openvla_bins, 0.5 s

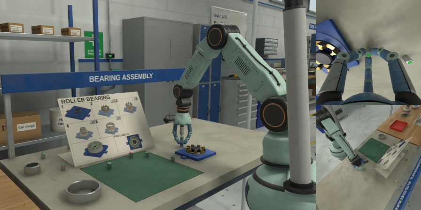R 119 181 1414, -1 99 17, 13 -16 98, 15, tips 0 -15 147, 14 8 148, -13 8 148. Base. Camera 1327, 1 -99 -17

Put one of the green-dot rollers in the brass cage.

132 103 120 128 128 128 1 128 135 124 123 125 123 134 125 123 128 128 128
